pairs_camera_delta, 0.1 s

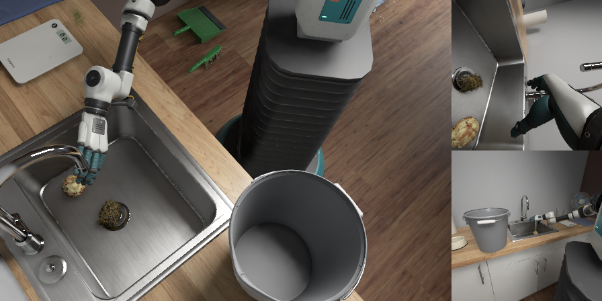R -374 38 1074, -58 73 36, 46 66 -60, 96, tips 15 -12 123, 21 106 124, 4 106 125, -13 107 122, -28 104 102. Camera 1956, 9 -45 -89

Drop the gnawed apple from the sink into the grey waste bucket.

position x=+12 y=+9 z=+19 rotation rx=-1.6 ry=+16.1 rz=+4.0 thumb thumb_x=+0 thumb_y=+0 thumb_z=+0 index index_x=+0 index_y=+0 index_z=+0 ring ring_x=+0 ring_y=+0 ring_z=+0
